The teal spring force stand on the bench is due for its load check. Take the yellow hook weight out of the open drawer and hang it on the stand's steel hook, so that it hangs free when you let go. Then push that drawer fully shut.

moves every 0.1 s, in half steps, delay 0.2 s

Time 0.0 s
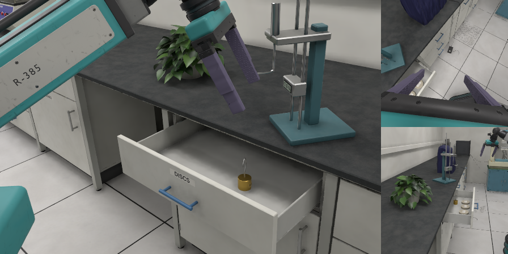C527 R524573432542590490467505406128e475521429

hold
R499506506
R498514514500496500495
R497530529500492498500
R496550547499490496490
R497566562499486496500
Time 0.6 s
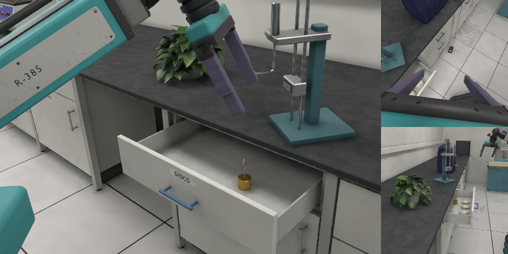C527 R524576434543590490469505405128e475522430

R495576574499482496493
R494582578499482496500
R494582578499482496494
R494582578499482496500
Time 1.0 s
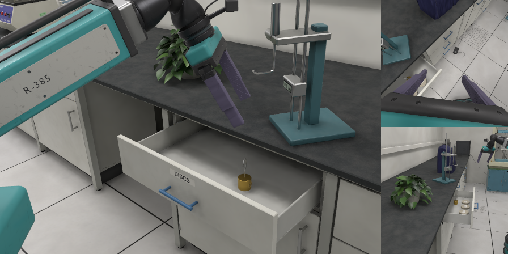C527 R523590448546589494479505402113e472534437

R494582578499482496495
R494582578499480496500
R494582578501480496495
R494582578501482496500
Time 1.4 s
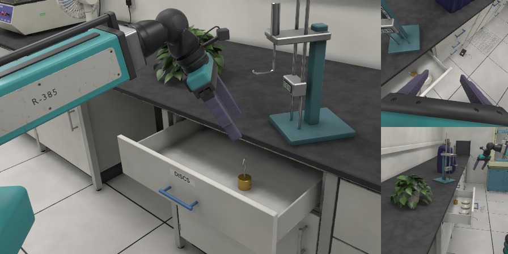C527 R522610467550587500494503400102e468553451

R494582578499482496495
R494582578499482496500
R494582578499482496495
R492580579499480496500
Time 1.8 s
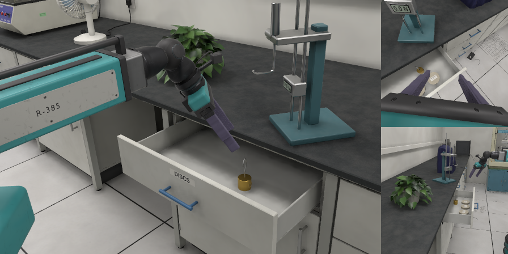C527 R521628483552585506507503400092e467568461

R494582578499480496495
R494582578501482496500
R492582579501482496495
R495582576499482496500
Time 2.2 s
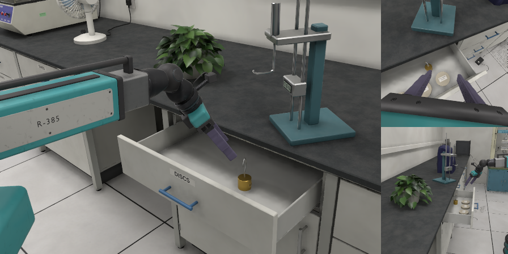C527 R519645500554583512521501402082e466584473

R499584573500482498500
R511584563500486498500
R522578547500490498500
R526560530
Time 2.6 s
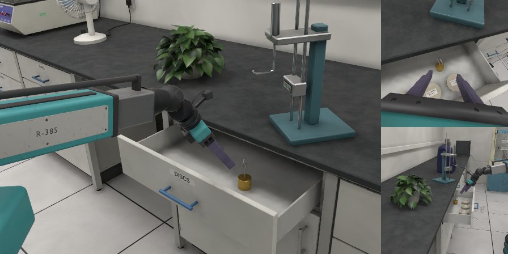C527 R520663515554582518532500405077e467600483

R521540515500498500497
R511520506500500500497
R504508501
R500500500502500500497
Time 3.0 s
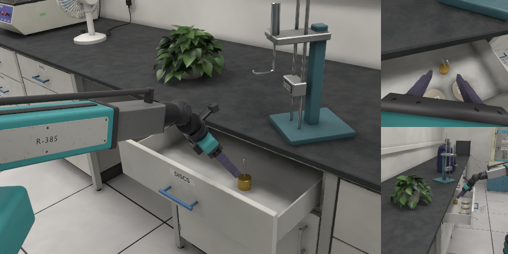C527 R524673519554582519534499406077e471608487

hold
hold
hold
R506508501
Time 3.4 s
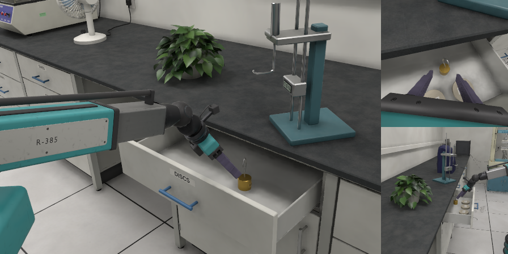C527 R524673519554582520534500406074e471609487

R513516504498500502496
R521530506
R528542509500500500497
R530548511
R531548513500500500500
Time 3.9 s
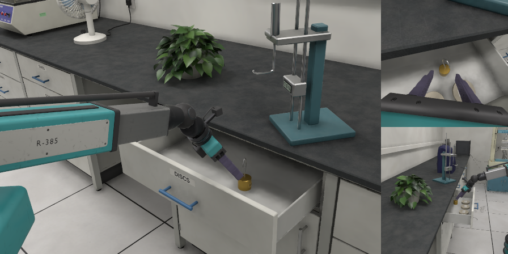C527 R527676520553582519534500406070e474611488

R528544511
R526540510
R519530507
R515518505
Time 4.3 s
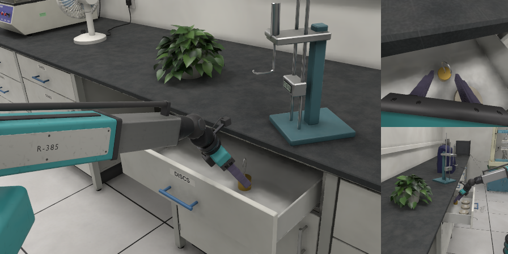C527 R534688523554582519534500406067e482622492

R506508501
R502504500
R500500500500500500460
R500500500500500500460
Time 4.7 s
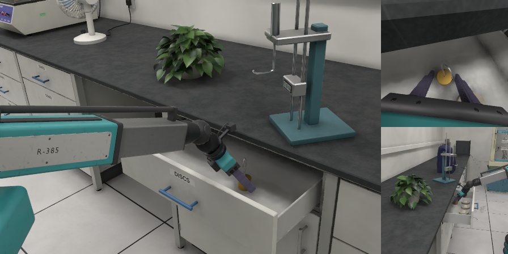C527 R536691524554582519534500406067e483625492

R500500500500500500460
hold
R500500500500500500460
R500500500500500500490
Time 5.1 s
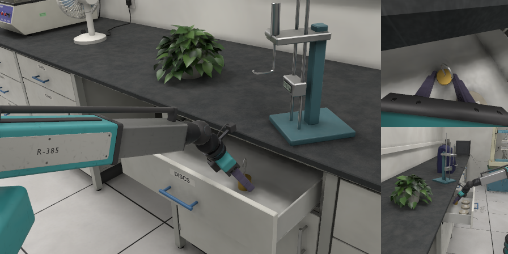C527 R536691524554582519534500406044e484625492

R500500500500500500490
R500500500500500500490
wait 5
R496488499
R491476495
R485454495
R476438490
R469428487
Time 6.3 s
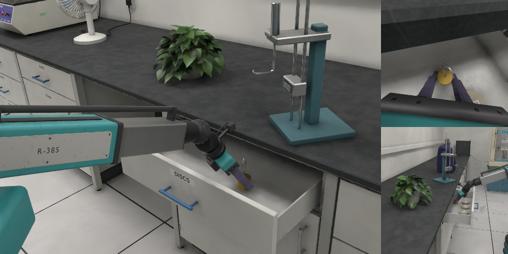C527 R535689523553582519534500406044e482621491

R463428484
R457424485
R450422482
R446420479
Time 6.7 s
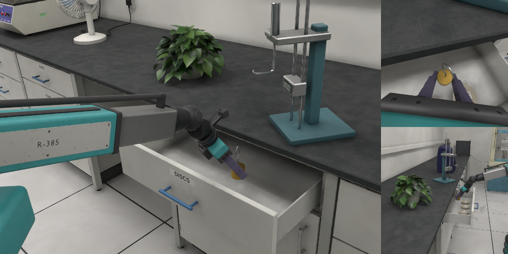C527 R528674520553582519534500406044e474608488

R443418478
R439418478
R439416478
R446418479
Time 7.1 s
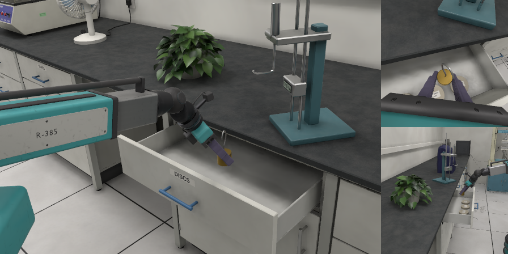C527 R516657516554582520534500406044e463593482

R456422483500498500500
R489428494500494500500
R521432502500490500500
R555432511500486500500
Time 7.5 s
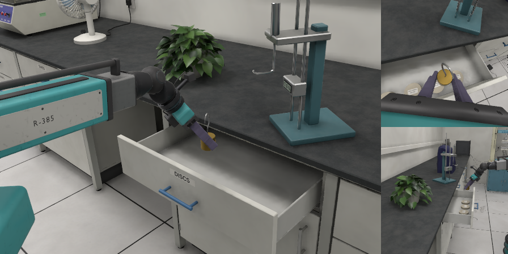C527 R506641512553582520535500406044e455579477

R574430515500484500500
R582428518500482498500
R582430518502482498500
R576434517502484498500
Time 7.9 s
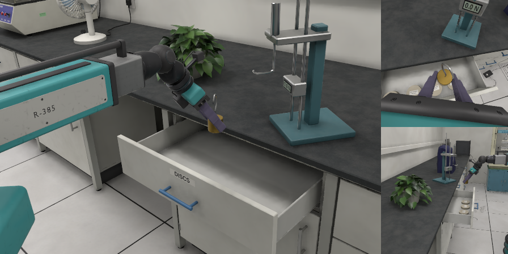C527 R518627514550583525545500411044e469567478

R566442515500486498500
R546458510500490498500
R527472505502494500500
R513486502502496500500
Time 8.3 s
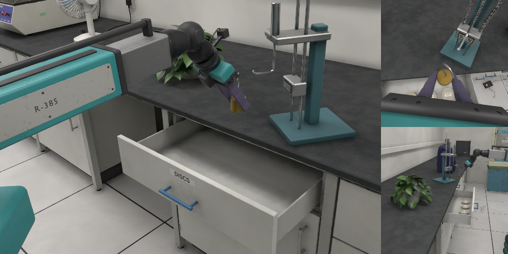C527 R533614518547583531555500417044e483557478

hold
R498496500500500498500
hold
hold
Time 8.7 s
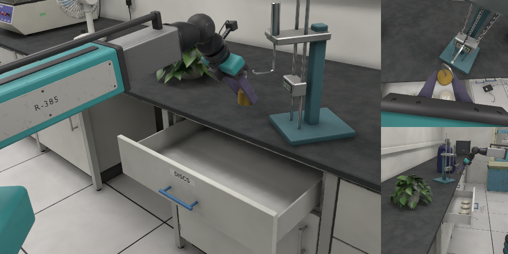C527 R536612518547582533557500418044e485556478

R510498500
R521498502
R529500505
R534500506
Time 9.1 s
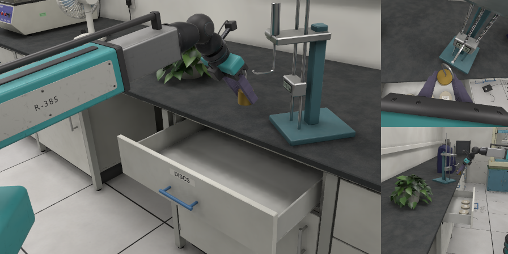C527 R537612518547582532557500418044e487557478

R534502506
R531506505
R519512503
R506518501
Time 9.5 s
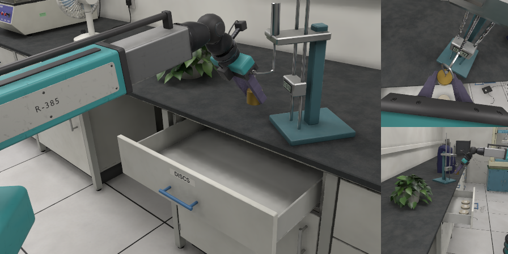C527 R544613520547582532557500418044e494558480

R500524500
R500526500
R500526500
R498526500
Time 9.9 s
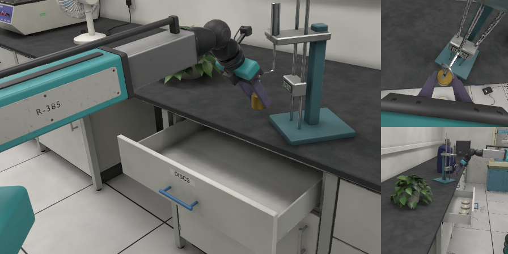C527 R546618520547582532557500418044e495562480

R498526500
R498522500
hold
R498504498
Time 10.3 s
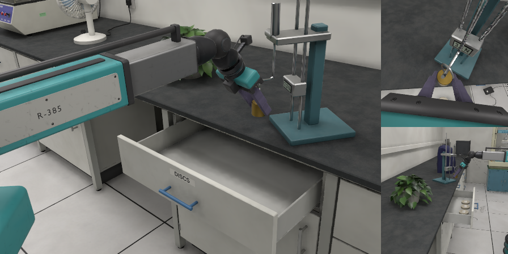C527 R546624520547582532557500418044e495567480

hold
hold
R500496500
hold
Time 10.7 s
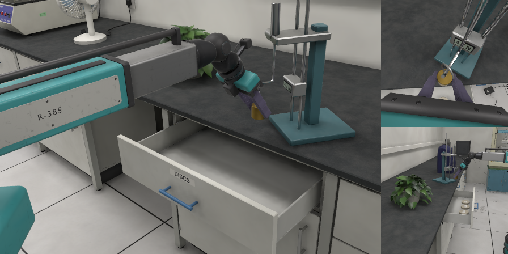C527 R546625520547582532557500418044e495567480

hold
hold
R500502500500500500534
hold
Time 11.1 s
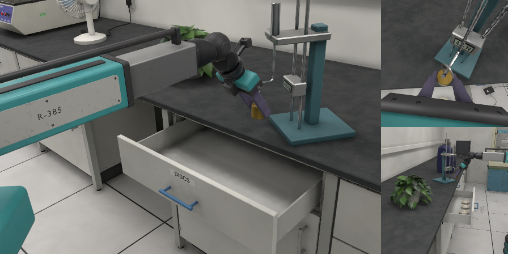C527 R546624520547582532557500418044e495567480

hold
R500500500
hold
hold
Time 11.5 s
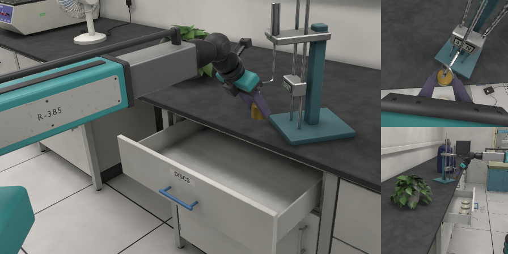C527 R546625520547582532557500418044e495567480

hold
R495496497
R491492494
R479480487
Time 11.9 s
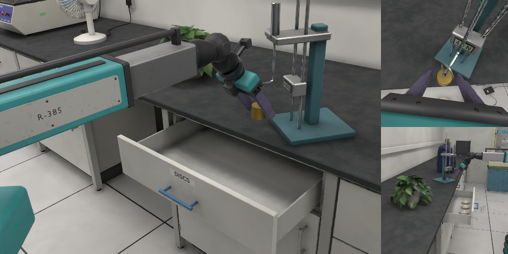C527 R546625520547582532557500418078e495567480

R470468479
R456460471
R449460464
R447466465
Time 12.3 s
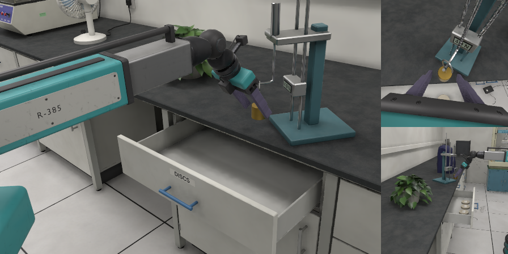C527 R541620516547582532557500418078e488562476

R451472466
R465480474
R479488483
R491494494
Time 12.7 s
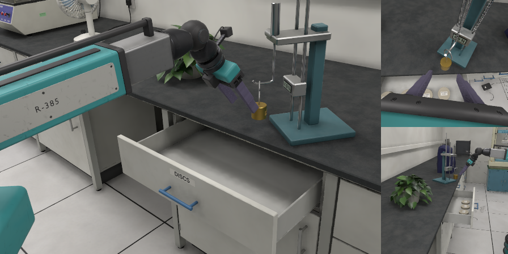C527 R530613509547582532557500418078e478557469

R496498499
hold
hold
R490506502498500502497
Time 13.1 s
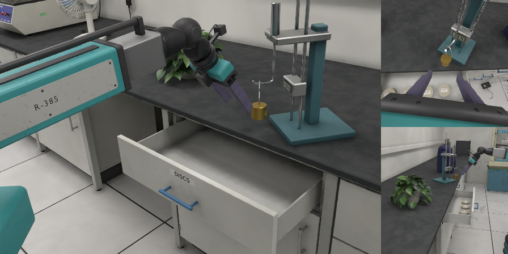C527 R528612508547582532557500418078e477556468

R476516504498498502488
R453530508496496503500
R431542512497494505476
R413552513495494507500
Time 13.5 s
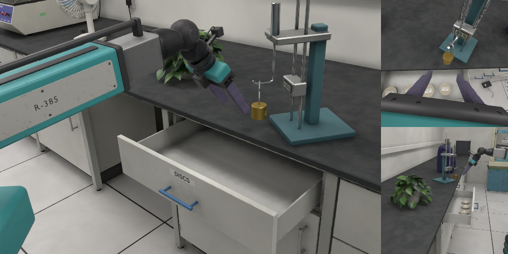C527 R525614508546583532558500418078e476557468

R405558515494494509478
R402560517494492509500
R402562517494492509488
R401562515493492507500
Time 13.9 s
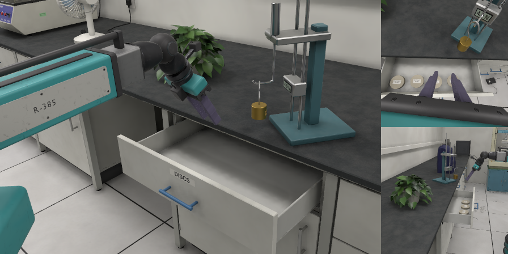C527 R506625511540586530561499421042e464564470

R401560515493492507488
R402560517494492509500
R402560517494492509490
R403564515495492509500
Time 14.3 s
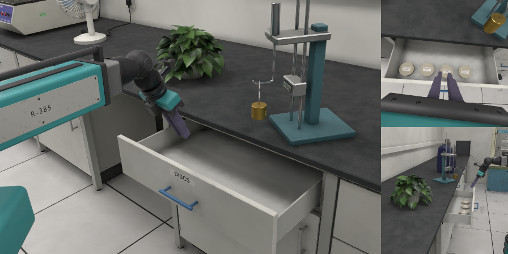C527 R485638515534590528566499425018e449573474

R409568514497494507494
R426580515500494502500
R446594514504494497500
R473604509509498492500
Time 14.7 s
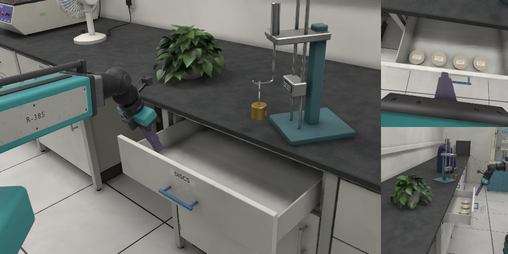C527 R466653518529592527569499428000e436583477

R493606505514500487500
R503598508516500487500
R506584509514498487500
R508560509510498490500
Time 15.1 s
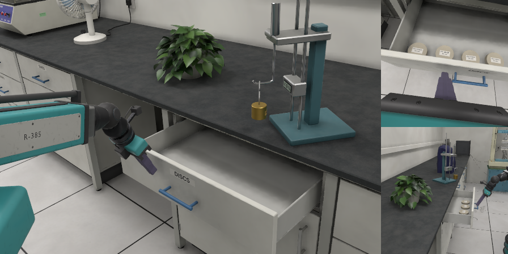C527 R461675520535587534570500429000e427602475

R507538507507500493500
R505516503
R502504502502500500500
hold
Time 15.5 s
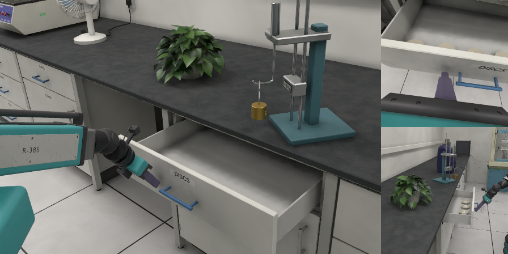C527 R462686522541582540571500429000e425618473

hold
R505500503
R510500510
R520500519
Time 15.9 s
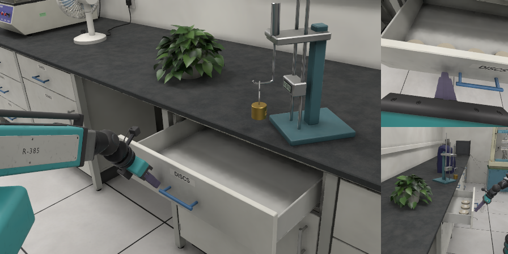C527 R463686522540582541571500429000e426618473

R527500526500500498500
R542500541501500496500
R554500553
R564500564504500497500
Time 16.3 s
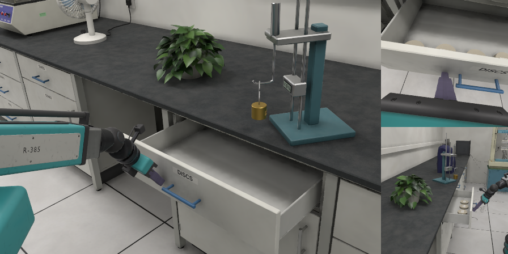C527 R466686526541582541571500429000e428618476

R569500569505500495500
R572500573505500495500
R570500575505500495500
R561500581
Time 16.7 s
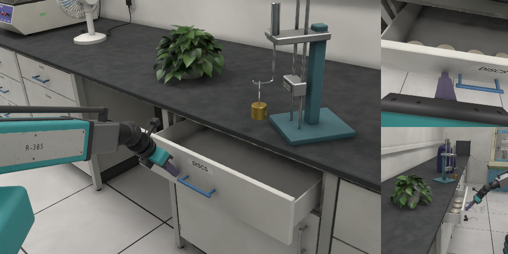C527 R481686541543580543571500429000e441621490

R551500584503500495500
R547500581505500495500
R549502571
R554502553504500497500
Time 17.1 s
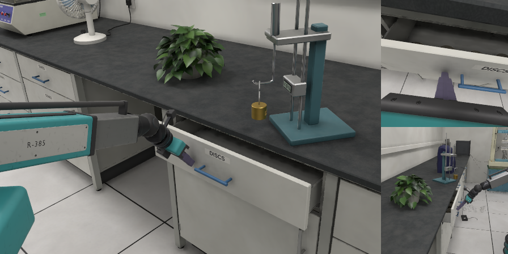C527 R492686555545578544570499429000e449622502

R560500538504500497500
R553500523
R543500515502500498500
R526500512
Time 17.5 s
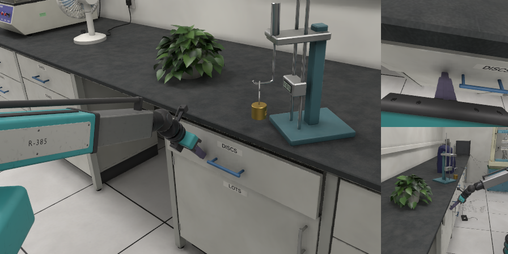C527 R503687565546576546571500429000e458624512

R518500509
R510500508
R507500507
hold
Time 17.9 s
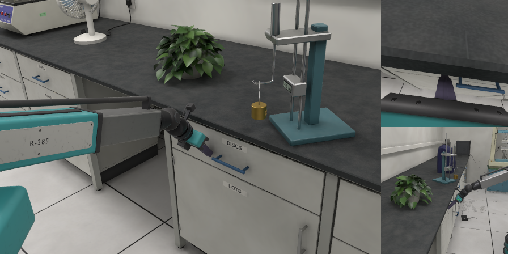C527 R508687567546576546571500429000e464625515

hold
R500494500
R490486490502500498510
R470474471502500498508
R453464453502500500540
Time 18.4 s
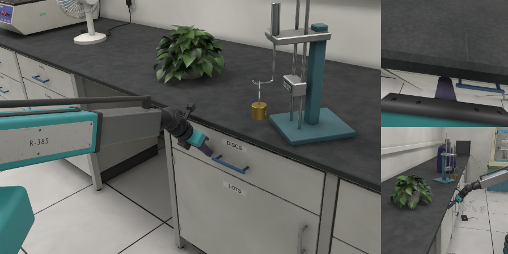C527 R507686567546576546571500429000e463624514

R446460445500500500540
R446462445500500500540
R458472459500500500540
R473484474500500500540
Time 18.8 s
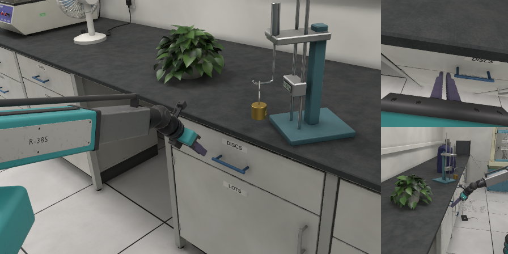C527 R500679559546575546571500429010e456618506

R488494490498500500540
R498498498498500500530
R500500502500500500500
R500500500
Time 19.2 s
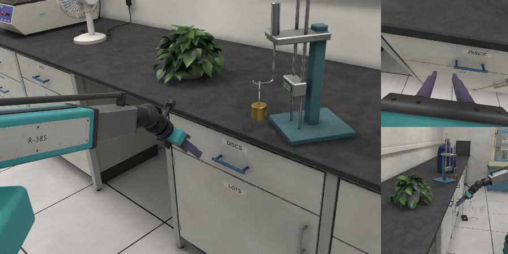C527 R493675552546576546571500429050e449614499

hold
hold
hold
hold
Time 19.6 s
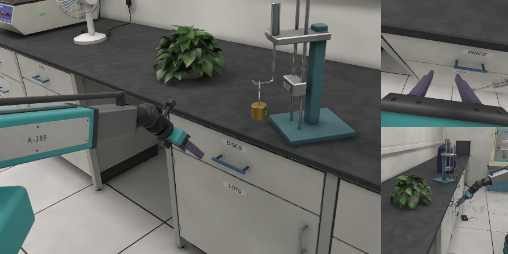C527 R493675552547576546571500429070e449614499

hold
hold
hold
hold
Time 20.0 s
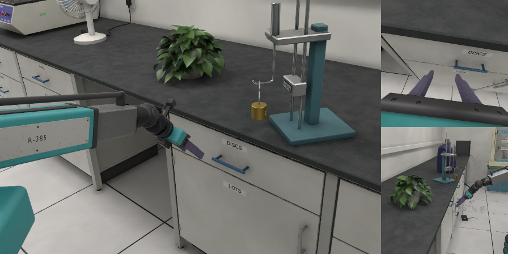C527 R493675552546576546571500429070e449614499

hold
hold
hold
hold
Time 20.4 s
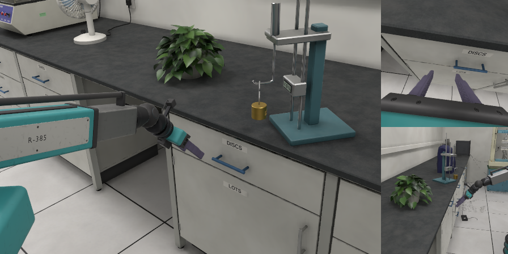C527 R493675552546576546571500429070e449614499

done
